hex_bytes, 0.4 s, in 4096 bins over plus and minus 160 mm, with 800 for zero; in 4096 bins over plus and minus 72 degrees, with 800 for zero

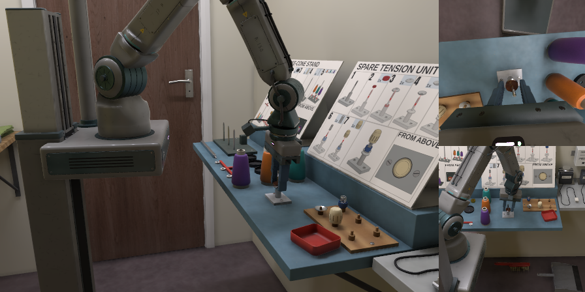R 144 317 864, -3 99 12, -24 -12 96, 34. Base. Camera 365, 0 25 97, 100 1 0

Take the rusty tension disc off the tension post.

8068127CC8B5803801B1F800800800
